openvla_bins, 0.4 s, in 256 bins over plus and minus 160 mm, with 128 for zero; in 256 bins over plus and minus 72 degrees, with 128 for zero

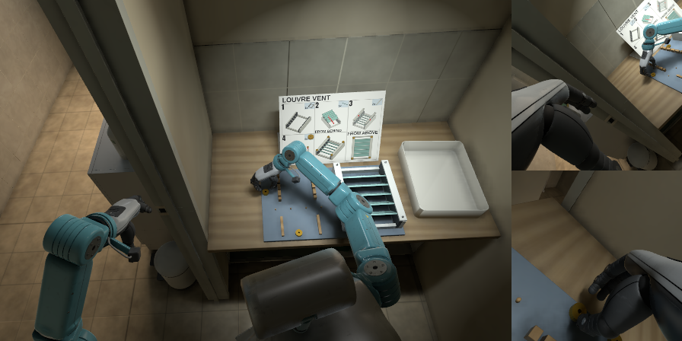R 38 65 1358, 4 57 82, -100 6 1, 32, tips 15 24 124, 21 70 125, 4 71 125. L -263 139 778, 4 57 82, -8 82 -57, 96, tips 15 12 123, 21 -106 124, 4 -106 125. Base. Camera 1216, -4 -57 -82

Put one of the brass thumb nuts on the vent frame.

128 131 132 128 128 128 89 128 127 128 128 129 128 128 128 128 128 128 128 128 128 128 255 128 128 128 128 128 128 128 128 128 128 128 128
